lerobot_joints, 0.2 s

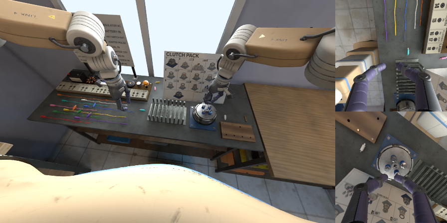R joints 99 5 -120 62 -67 21 30, 480 -164 953, 0 1 -100, -48 88 1, 13, tips 0 -15 146, 0 14 146. L joints 109 33 -115 110 -71 10 -15, 373 249 991, 0 0 -100, 100 0 0, 23, tips 0 20 146, 0 -20 147. Torso joints 572. Base. Head 8 57. Camera 88 11 1427, 53 8 -84, 14 -99 0
{"right_j1.pos": 99.3, "right_j2.pos": 5.3, "right_j3.pos": -119.9, "right_j4.pos": 62.3, "right_j5.pos": -67.3, "right_j6.pos": 21.1, "right_j7.pos": 30.1, "right_grip.pos": 10, "right_thumb_x.pos": 0.0, "right_thumb_y.pos": -15.2, "right_thumb_z.pos": 145.8, "right_index_x.pos": 0.0, "right_index_y.pos": 14.4, "right_index_z.pos": 146.3, "left_j1.pos": 109.1, "left_j2.pos": 33.0, "left_j3.pos": -114.8, "left_j4.pos": 109.8, "left_j5.pos": -71.0, "left_j6.pos": 9.7, "left_j7.pos": -14.8, "left_grip.pos": 19, "left_thumb_x.pos": 0.0, "left_thumb_y.pos": 20.0, "left_thumb_z.pos": 146.2, "left_index_x.pos": 0.0, "left_index_y.pos": -20.1, "left_index_z.pos": 146.7, "t1.pos": 571.6, "forward.pos": 0.0, "left.pos": 0.0, "turn_left.pos": 0.0, "pan.pos": 8.1, "tilt.pos": 57.4}

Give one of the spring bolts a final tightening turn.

{"right_j1.pos": 101.1, "right_j2.pos": 3.1, "right_j3.pos": -124.6, "right_j4.pos": 63.3, "right_j5.pos": -63.0, "right_j6.pos": 24.3, "right_j7.pos": 10.3, "right_grip.pos": 12, "right_thumb_x.pos": 0.0, "right_thumb_y.pos": -16.3, "right_thumb_z.pos": 146.2, "right_index_x.pos": 0.0, "right_index_y.pos": 15.6, "right_index_z.pos": 146.8, "left_j1.pos": 109.1, "left_j2.pos": 33.1, "left_j3.pos": -114.8, "left_j4.pos": 109.9, "left_j5.pos": -71.1, "left_j6.pos": 9.7, "left_j7.pos": -14.7, "left_grip.pos": 19, "left_thumb_x.pos": 0.0, "left_thumb_y.pos": 20.1, "left_thumb_z.pos": 146.3, "left_index_x.pos": 0.0, "left_index_y.pos": -20.2, "left_index_z.pos": 146.7, "t1.pos": 571.6, "forward.pos": 0.0, "left.pos": 0.0, "turn_left.pos": 0.0, "pan.pos": 8.1, "tilt.pos": 57.4}
